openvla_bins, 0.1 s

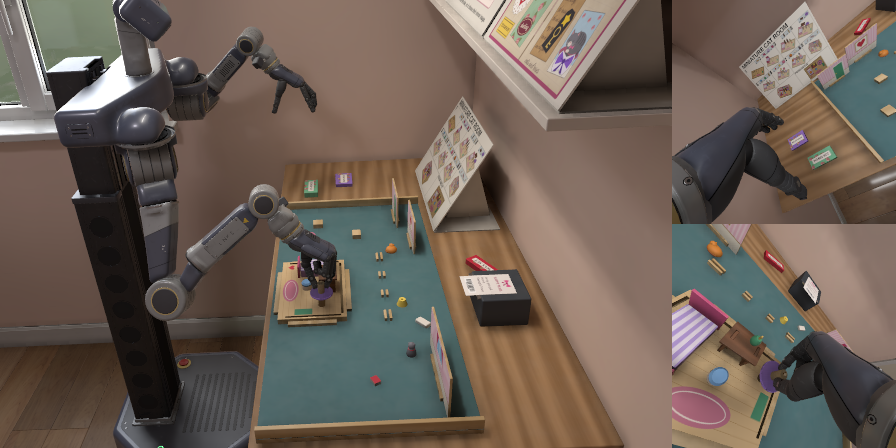R -35 136 1404, 4 94 34, 100 -4 -1, 3, tips 14 34 125, 16 60 126, 7 44 67, -10 42 59, -21 40 54. L -130 -354 1870, 4 87 49, -100 5 0, 96, tips 15 12 123, 21 -106 124, 4 -106 125, -13 -107 122, -28 -104 102. Base. Camera 1697, -4 -87 -49

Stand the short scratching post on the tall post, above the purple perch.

128 128 128 128 128 128 8 128 126 128 128 130 128 128 128 128 128 128 128 128 128 128 128 128 128 128 128 128 255 128 128 128 128 128 128 128 128 128 128 128 128 128 128 128 128 128 128
